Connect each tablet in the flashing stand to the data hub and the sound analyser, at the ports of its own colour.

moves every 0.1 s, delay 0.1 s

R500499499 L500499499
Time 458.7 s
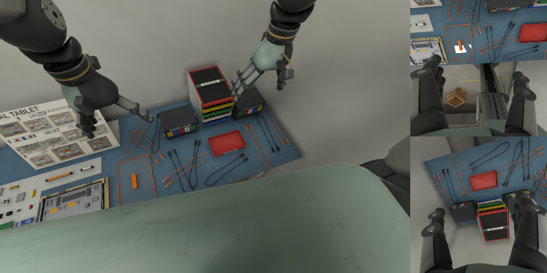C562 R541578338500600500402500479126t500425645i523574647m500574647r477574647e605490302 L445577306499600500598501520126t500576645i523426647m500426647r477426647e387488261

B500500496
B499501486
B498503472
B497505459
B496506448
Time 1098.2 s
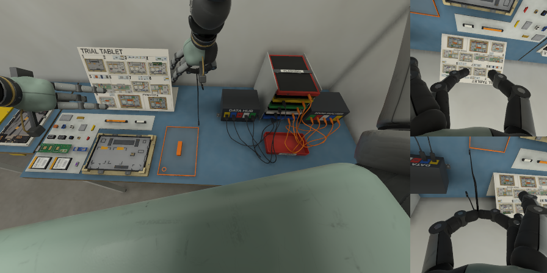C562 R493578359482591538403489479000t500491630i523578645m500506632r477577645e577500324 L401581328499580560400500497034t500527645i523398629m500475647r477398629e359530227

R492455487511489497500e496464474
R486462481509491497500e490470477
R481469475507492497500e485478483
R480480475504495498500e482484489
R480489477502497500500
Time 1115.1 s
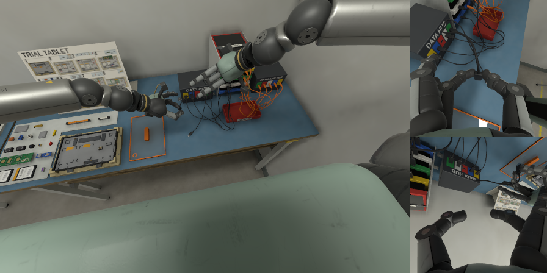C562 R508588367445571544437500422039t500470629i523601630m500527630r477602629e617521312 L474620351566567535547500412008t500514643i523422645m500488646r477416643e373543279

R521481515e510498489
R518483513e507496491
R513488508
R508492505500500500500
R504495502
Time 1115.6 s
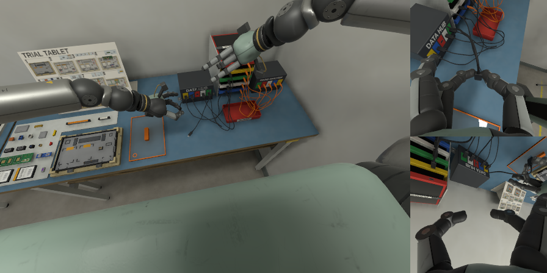C562 R518580375445571544437499422039t500470629i523601630m500527630r477602629e623521306 L474621351566567535547500412008t500514643i523422645m500488646r477416643e373543279

hold
hold
hold
hold
hold
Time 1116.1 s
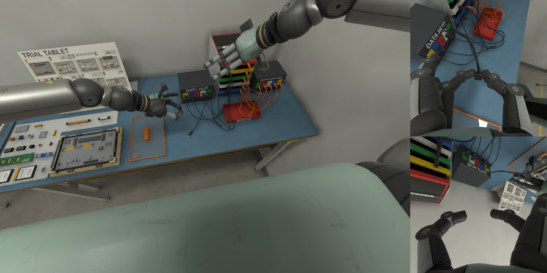C562 R519578376445570544437499422039t500470629i523601630m500527630r477602629e624521305 L474621351566567535547500412008t500514643i523422645m500488646r477416643e373543279

R498499498 L499499498
hold
hold
R499499499
hold
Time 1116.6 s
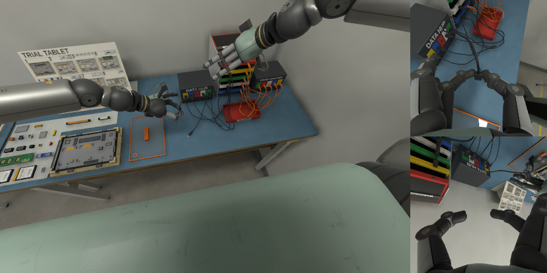C562 R519578376445571544437499422039t500470629i523601630m500527630r477602629e623520306 L474620351566567535547500412008t500514643i523422645m500488646r477416643e373543279

R500499499
Rt500496505m500505505 Lm500552453
Rt500483515m500518514
Rt500466517m500535516
Rt500460512m500538511
Rm500527504
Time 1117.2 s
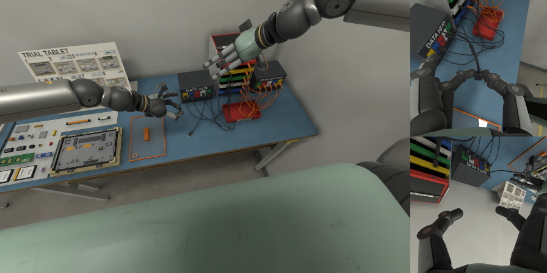C562 R519578376445570544437499422070t500457642i523601630m500545643r477602629e623520306 L474620351566567535547500412008t500514643i523422645m500488646r477416643e373543279

Rt500482499m500515500
hold
Rt500497499
Rt500500499m500499500 L500499499500501500500
R500500497498502502500t500504500m500495500 L501496498503504502500
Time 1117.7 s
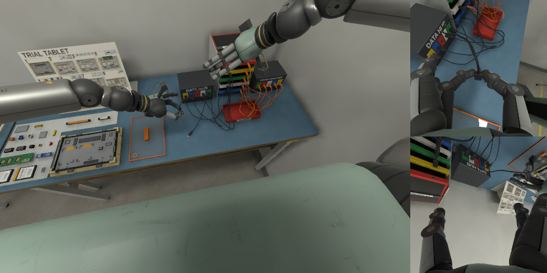C562 R519578376445570544437499422126t500425645i523601630m500574647r477602629e623520306 L474620351566567535547500411008t500514643i523422645m500488646r477416643e373543279

R501501496495504504500t500507500m500492500 L503491497508509505500
R502502494491506507500t500510499m500490499 L506486496513514508500e505486505
R503502493488508509500t500510499m500490499 L508482495517519510500e507481506
R504503492484510511500t500509499m500490499 L511477494521525512500
R505505491481512512500t500507500m500490500 L512473493524529514500
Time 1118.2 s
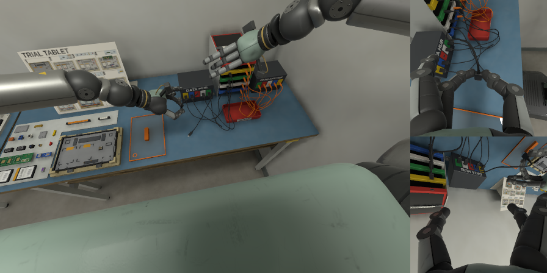C562 R520579374441571539430480432107t500436645i523601630m500561647r477602629e625522304 L477614349565568533521526406008t500514643i523422645m500488646r477416643e375537280

R504505490480512512500t500506500m500489500 L513471493526531515500
R504505489479513511500t500506500m500489500 L513471492526532515500e511471505
R504505489478513511500t500507500m500488500 L513471493526532515500e511470504
R504505489478513510500t500508500m500488500 L513471493527533514500e513471503
R504505490478513509500t500508500m500488500 L513471492526533513500
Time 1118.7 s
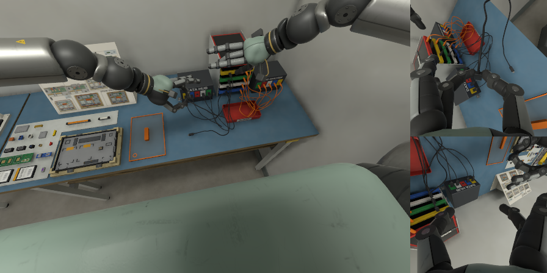C562 R522583368434570526426442466082t500445645i523601630m500545647r477602629e628528302 L484599346563572528457563436008t500514643i523422645m500488646r477416643e379522282

R504506490477513509500t500509500m500488500 L512470492526534513500
R504509489475514508500t500509500m500488500 L511470493526534513500
R503512488473514507500t500509500m500489500e500503502 L510470494526534512500t500466478m500552452e514472497
R502517487471515506500t500509500m500495500e499502503 L509469494525534512500
R502523486467517506500t500509500m500495500 L507466494526535512500
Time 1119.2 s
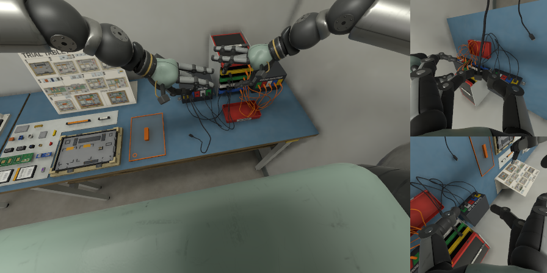C562 R524588363429569510433428518054t500456645i523601630m500528647r477602629e630531301 L490583343562575524422561511008t500514643i523422645m500488646r477416643e386507281

R502529485465518506500t500510500 L504467494525534511500
R501533483463519506500t500511500 L503466494524533510500
R500535484463518504500t500502500m500498500 L501468495522531510500e510477488
R500536484464517502500t500504499i500500499m500493498r500498502 L500469495521530509500e510478488
R499533486468514500500i500501499m500501500r500501500 L499472496518526507500e508483489
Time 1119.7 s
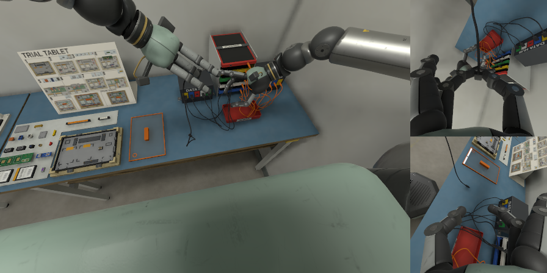C562 R525606354423563489455459579040t500467645i523601631m500525647r477602629e629538303 L492565340559578520441525577008t500514643i523422645m500488646r477416643e391494275

R499528488472512499500t500506499i500502498m500501500 L499477496515522506500e507487492
R497521490479509499500t500505500 L499481497511517504500e505490494
R494514492486506499500t500501500 L499484498508511502500
R493509493492503499500t500502500i500502498m500495499r500500499 L499486498505507501500
R491506494496501499500t500500501i500503497m500501500r500501499 L499488498503504501500
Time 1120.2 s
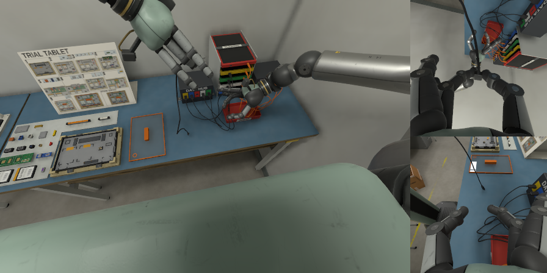C562 R524619349421558478471497596035t500471645i523600632m500524646r477601630e626544307 L492554339559579517469502595008t500514643i523422645m500488646r477416643e394486270

R490504495498501500500t500501500m500499500 L499489498
R489503496t500502500m500503501r500504496 L499490498
R488502496i500503497r500504497 L499490498500500500500
R488502495 L499489499
R487502495 L499489499
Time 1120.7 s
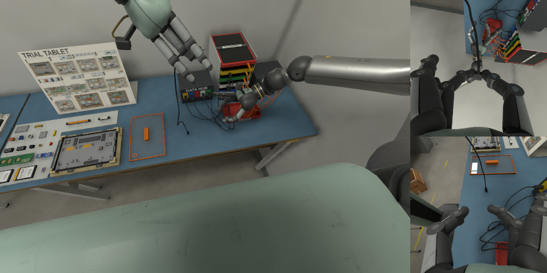C562 R518621347421557477472500596034t500473645i523599632m500524647r477602630e624546310 L492549339558579517472500596008t500514643i523422645m500488646r477416643e395485268

R488502496i500503498r500501499 L499490498
R488502496 L499490498
R488502496i500504496 L499489498
R488502495i500502498e493498508 L499489499
R488502495e493499507 L499489499
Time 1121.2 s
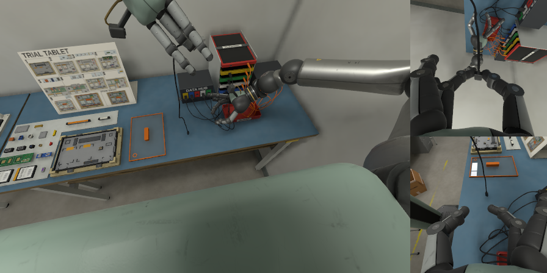C562 R512623345421557477472500596034t500473645i523602630m500525647r477603629e621547312 L492543339558579517472500596008t500514643i523422645m500488646r477416643e396483267

R488502496 L500489498
R488503496 L500490498
R488502496 L499489498
R488502495 L499489499
R488502495 L499490499
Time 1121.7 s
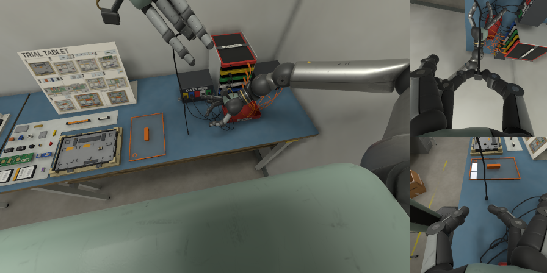C562 R506624343421557477472500596034t500473645i523602629m500525647r477603629e618548316 L492538339558579517471500596008t500514643i523422645m500488646r477416643e396482265

R489503496 L500490498e504495498
R489502496 L500489498
R489502495 L499489498
R492502496 L499486498
R496500498 L499482499
